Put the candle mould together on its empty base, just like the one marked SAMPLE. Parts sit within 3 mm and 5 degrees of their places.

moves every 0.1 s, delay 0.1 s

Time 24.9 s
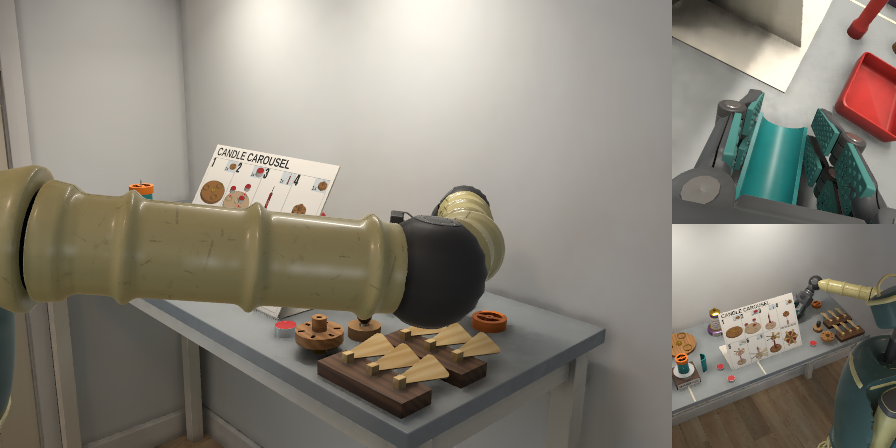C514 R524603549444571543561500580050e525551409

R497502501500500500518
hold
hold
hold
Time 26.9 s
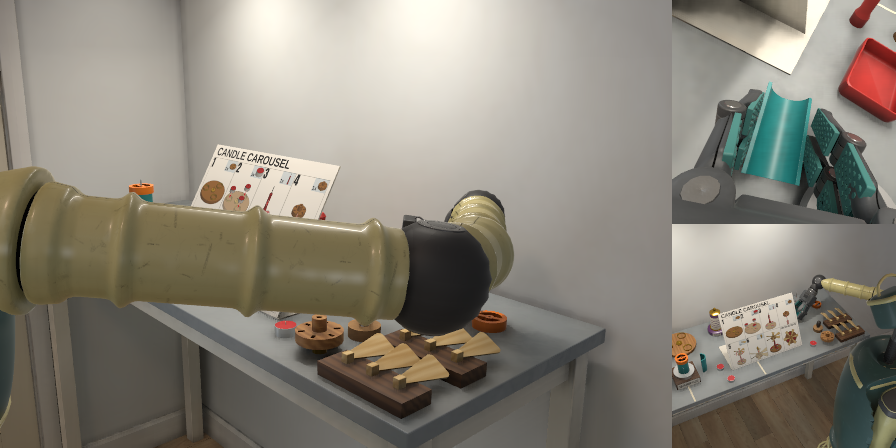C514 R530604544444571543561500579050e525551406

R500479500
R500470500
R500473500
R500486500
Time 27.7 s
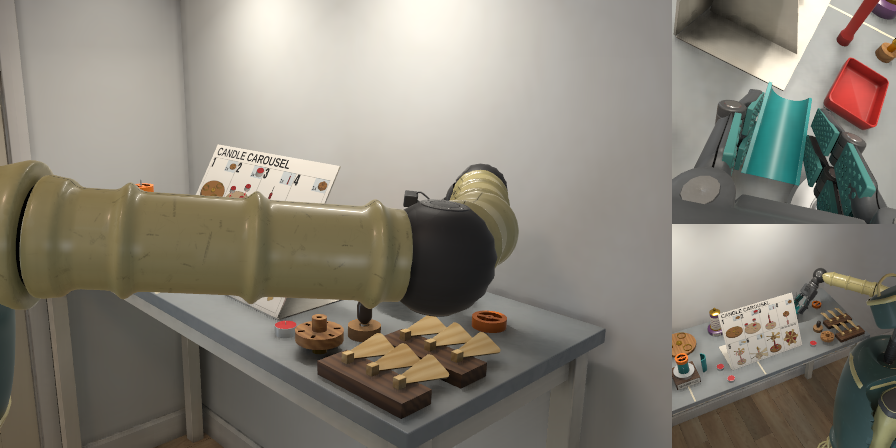C514 R531592544444571543561500580050e526546405

R500494500501493490500
R501491500502489484500
R501489499502486480500
R502487499502485477500
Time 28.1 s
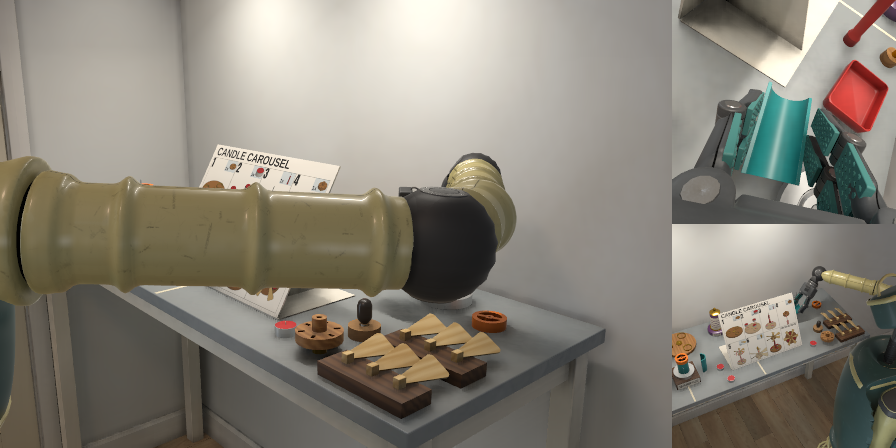C514 R531590543452579538550489586050e526539407

R503487499502484476500
R503487500502484476500
R503487500502484477500
R504486500503485477500e500482499
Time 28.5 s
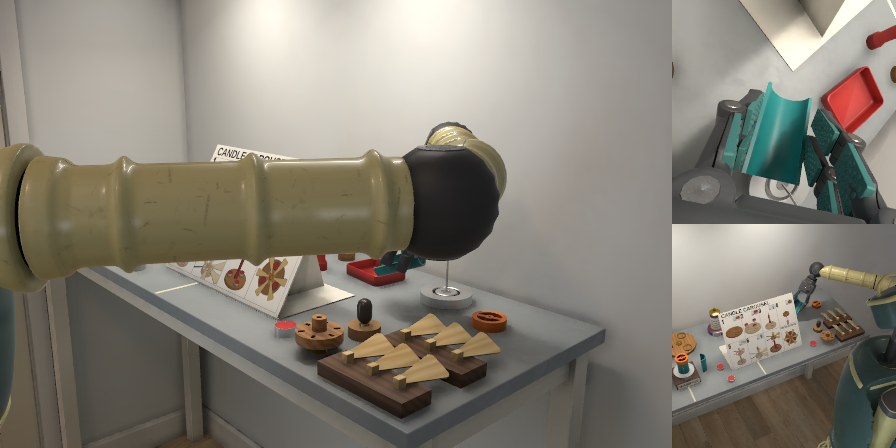C514 R532585543474591532521473594050e526528407

R504486500503485477500e500483497
R504485500503484477500
R505485500502484476500
R506485501502484476500
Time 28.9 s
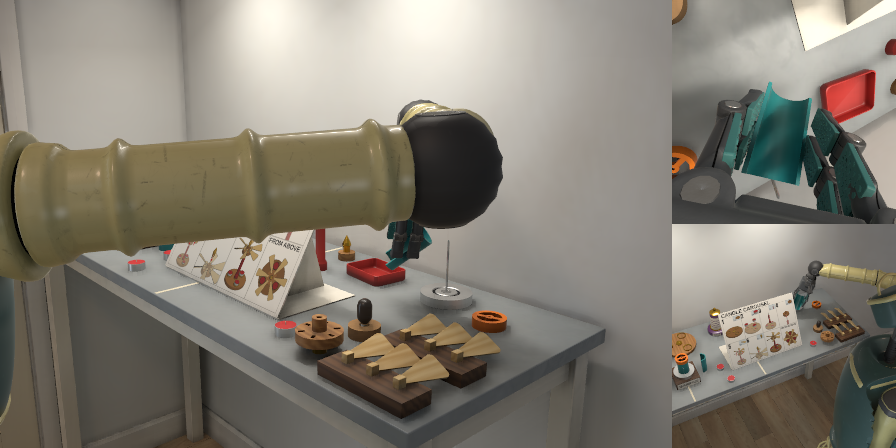C514 R534579543498595532488468594050e526520405

R506484501502485477500
R507483502503485477500
R508482502503484477500
R509481502502484477500
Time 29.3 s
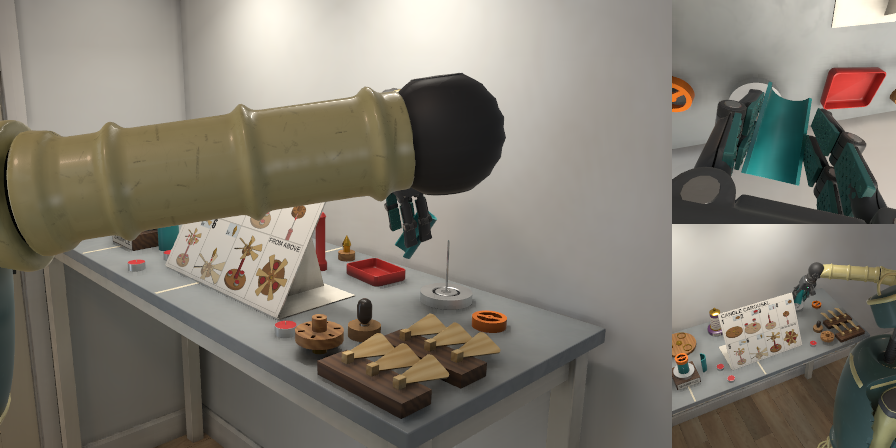C514 R537572544523590538456475586050e525513402

R512480503503484477500e499490489
R517480505503484477500
R523482506503485478500
R527493508502489483500
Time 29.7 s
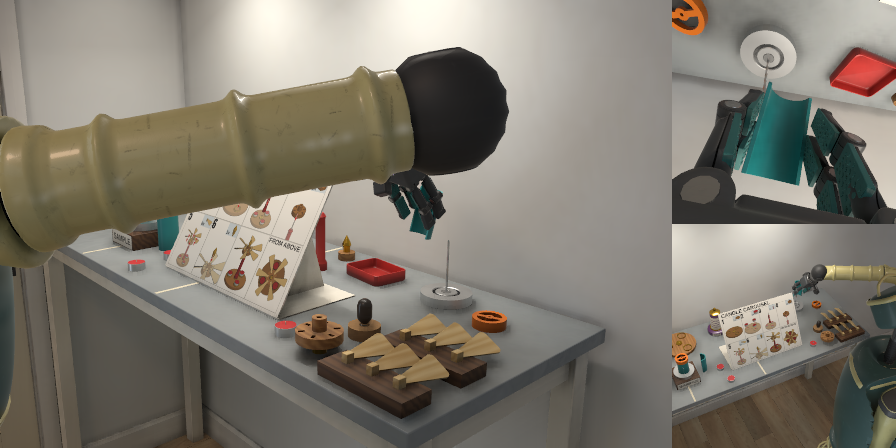C514 R546563546543575550429494570050e525508398

R527511509501494489500
R519527507501497495500e503519503
R509537503e504525501
R502541500
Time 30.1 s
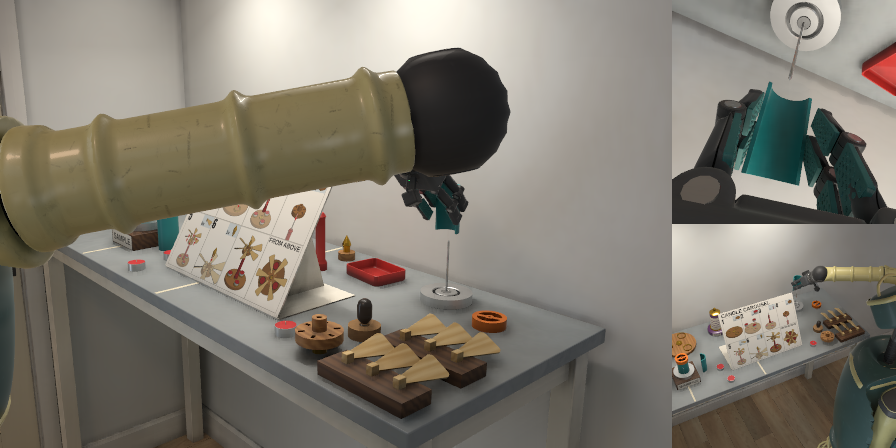C514 R553570548547571553424501565050e526514399

R499541500
R498540500
R500536500e502522501
R500527500
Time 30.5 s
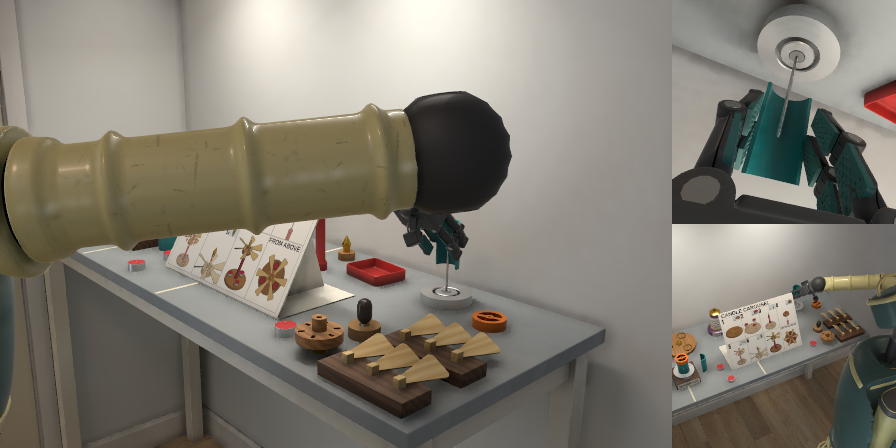C514 R554589548547571553424501566050e527523400

R500517500
R499507500
R499501500
hold
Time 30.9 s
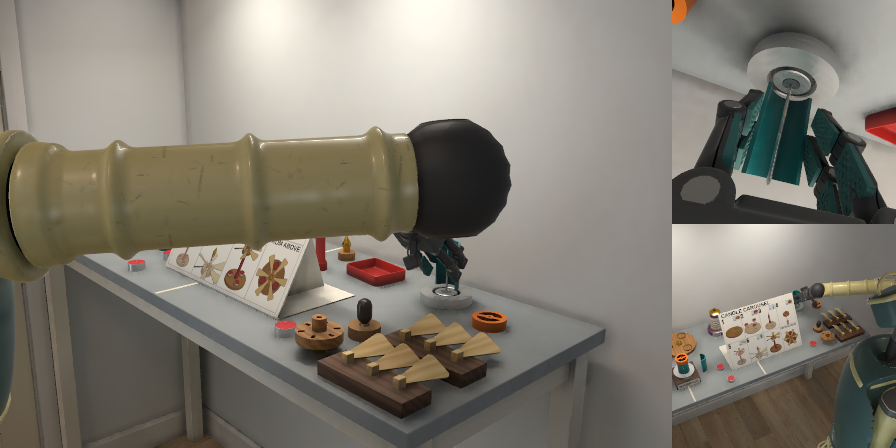C514 R554593548547570553425500566050e527525401

hold
R500500500
R501501500
R502503500
R502504500
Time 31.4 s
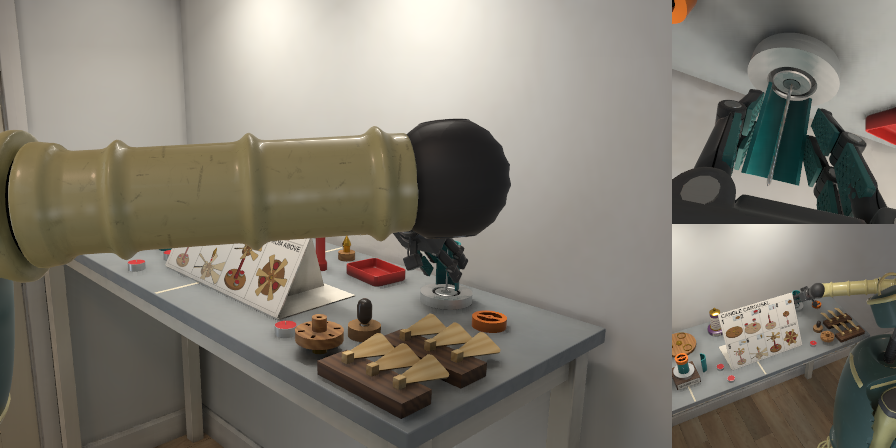C514 R554594548547571553425500566050e527526401

R500505500
R499505500
R499504501
R500504501
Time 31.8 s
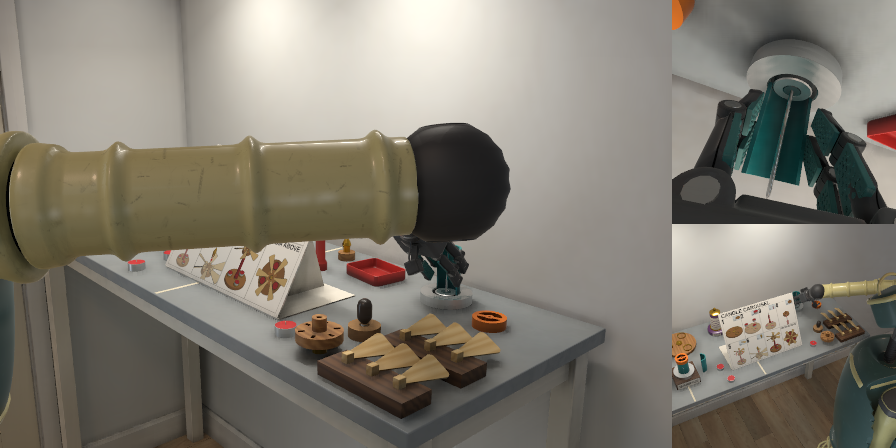C514 R554596548547571553425501566050e527527401

R500505500
R500505500
R500504500
hold
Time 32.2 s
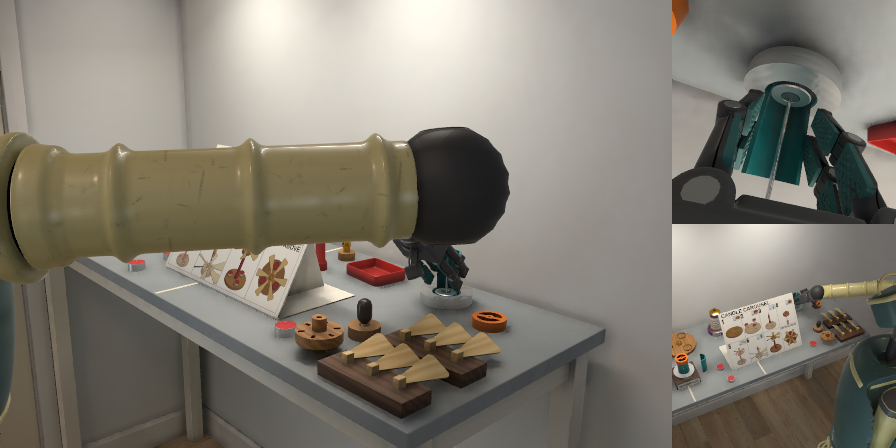C514 R555598548547570553425500566050e527528401

hold
R500500500
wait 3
R500500500500500500524
hold
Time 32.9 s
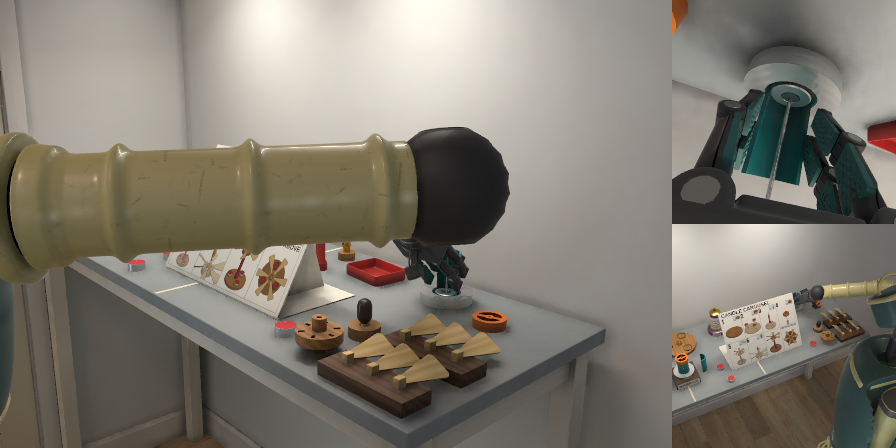C514 R555598548547570553425500566054e527528401

hold
hold
R499496501
R499490500
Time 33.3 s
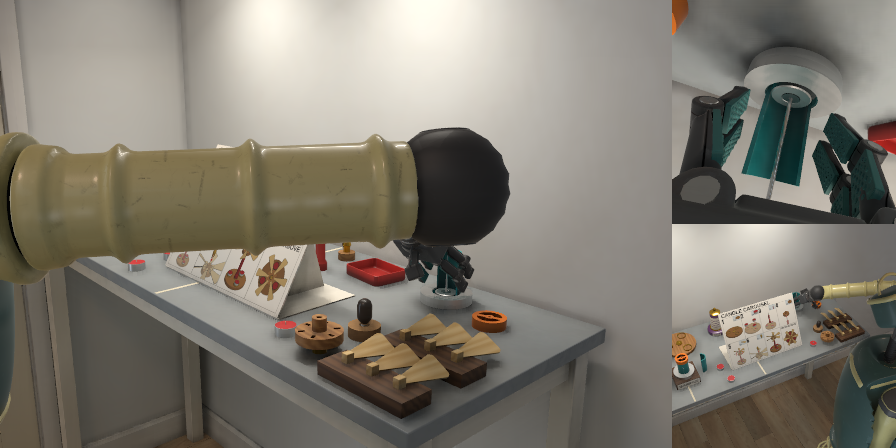C514 R555598548547570553425500566074e527527401

R498479501
R496464502e499481499
R493454505499501502500e498477502
R490454506497504506500e496472510
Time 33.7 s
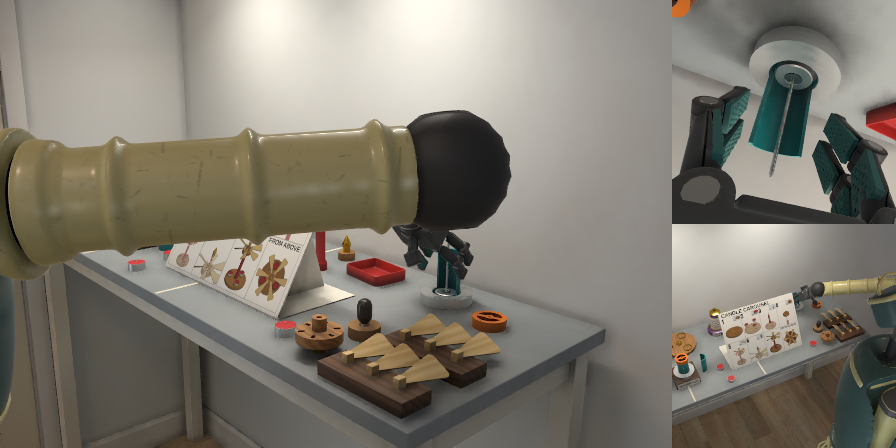C514 R553584549546571553425500566074e527520401

R489459507495507510500e495474515
R490466507493508513500
R491472505492509514504
R492474505491510515500
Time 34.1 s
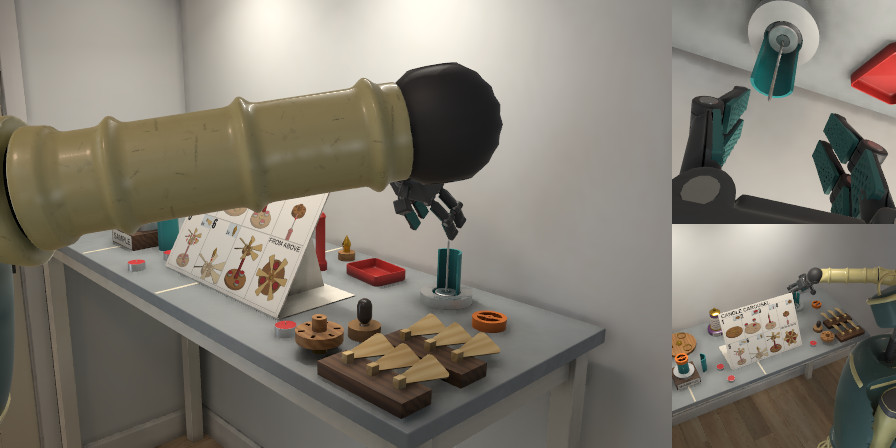C514 R549570551540581544432494573074e524510408

R492476504490510514500
R492476505490509514497
R492477504490509514500
R492476504489509514500
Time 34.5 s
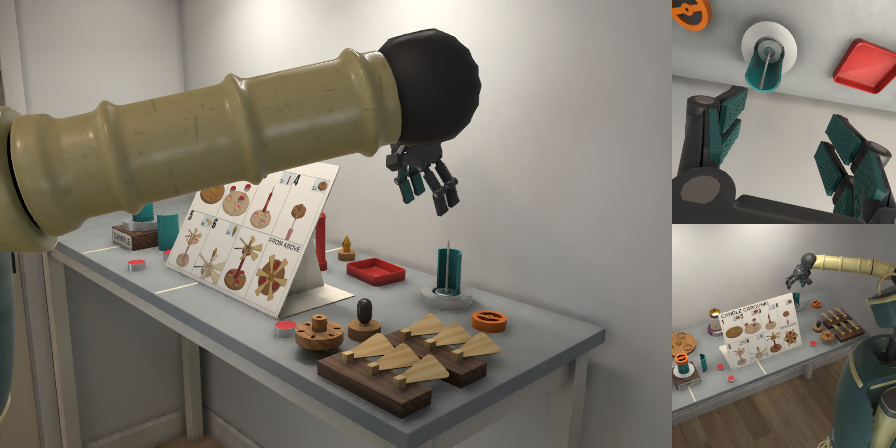C514 R546559553526593527445491583075e521503420

R491475505489509513500
R490474505488508513500
R491473505488507512500
R492474505490507510500
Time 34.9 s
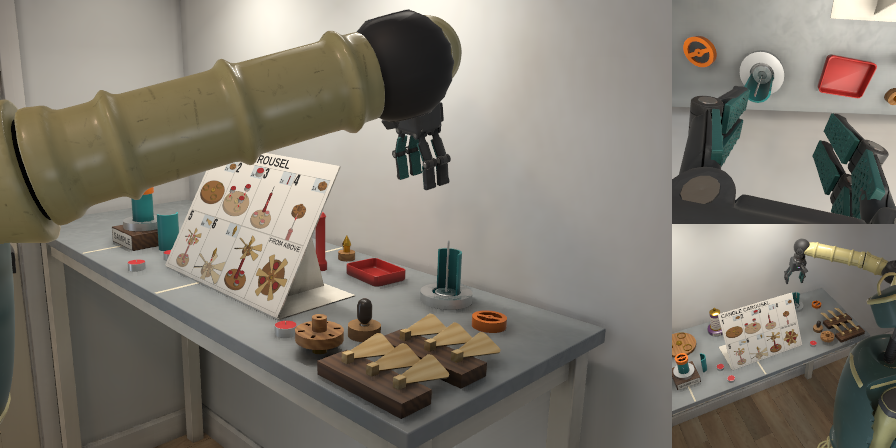C514 R542548555509599510456495590075e515498434

R492476504492505508500
R494481503495503504500
R496488502
R498495501499500500500
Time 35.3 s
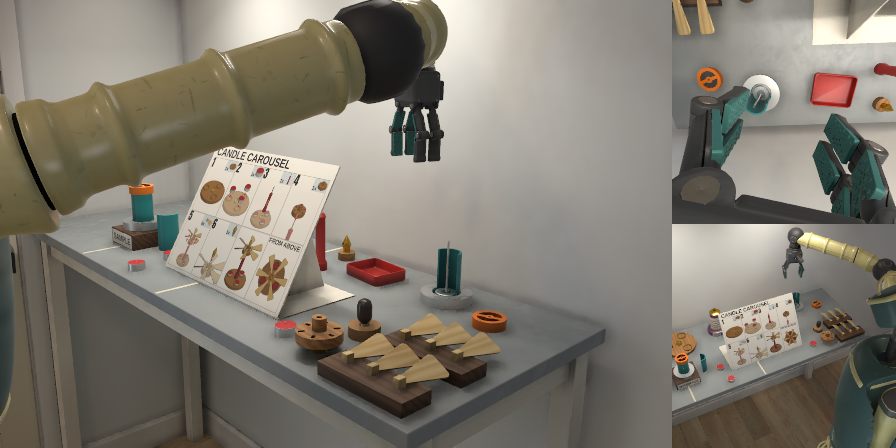C514 R539539557500600500462500593075e511495441

hold
hold
hold
B500500502
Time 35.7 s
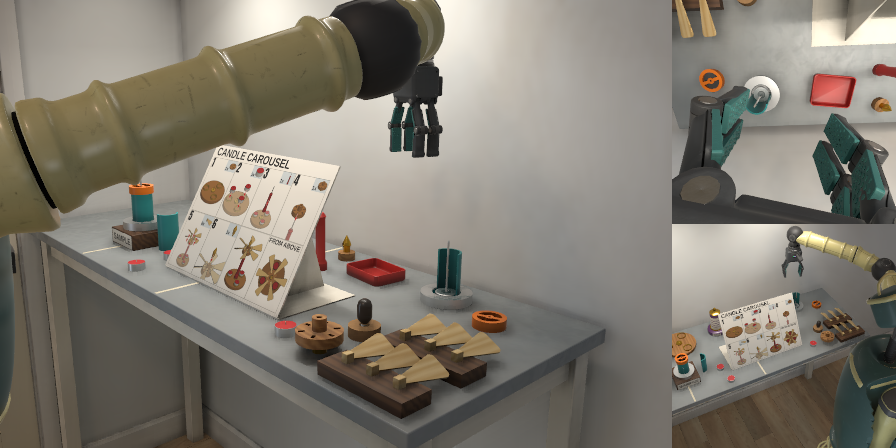C514 R539538557499600499462500593075e510495442

B500500512
B500500527
R498500503 B500500542
R497500504 B500500555
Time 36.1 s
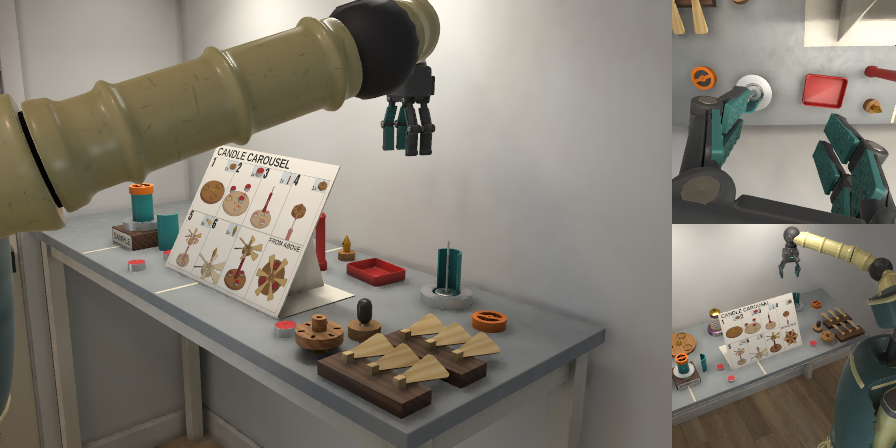C514 R532538566499600500457500590075e509495453

B500500563
B500500569
R499499500 B500500572
R499500501 B500500569
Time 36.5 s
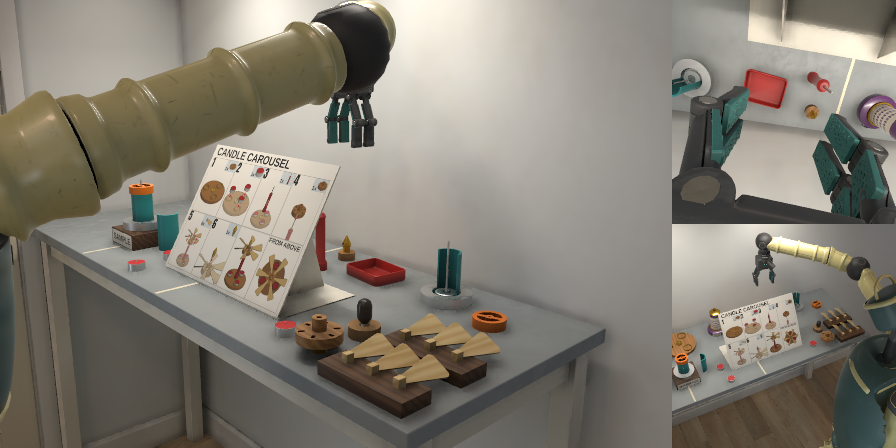C514 R497538602500600499439500579075e500495484

B500500563
B500500553
R501499498 B500500540
R502499498 B500500525
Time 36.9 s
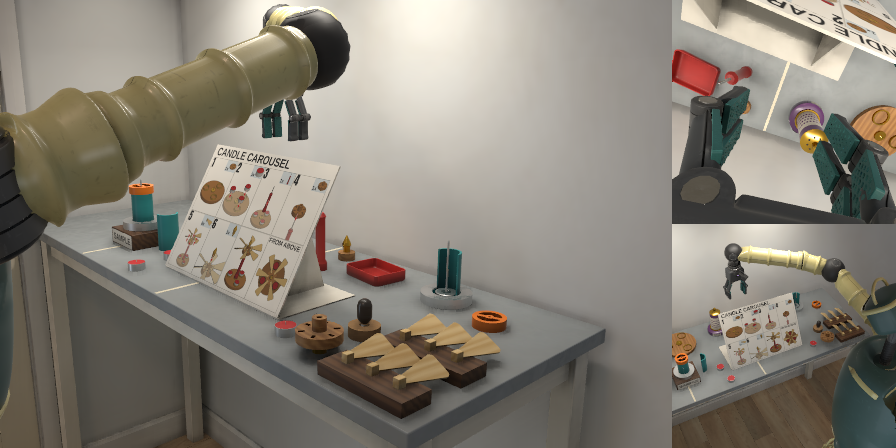C514 R469538622500600499428501569075e489495507

R502499498
R503499498
hold
hold
